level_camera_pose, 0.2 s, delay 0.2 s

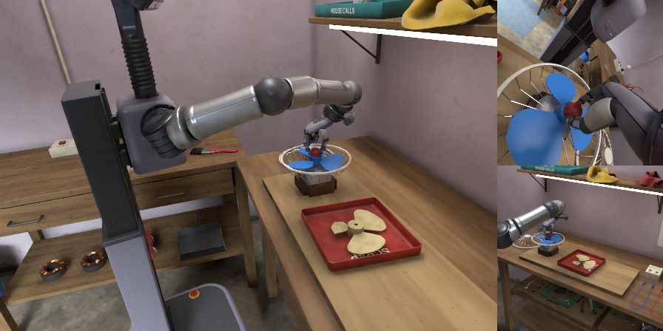R 169 433 952, 0 100 1, -98 0 21, 13, tips 13 21 104, 13 56 105, 5 38 53, -8 36 46. Camera 588, -4 44 90, 100 9 0
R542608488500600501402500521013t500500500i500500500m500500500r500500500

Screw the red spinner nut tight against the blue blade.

R542608488500600500466500594000t504534485i507465481m500500501
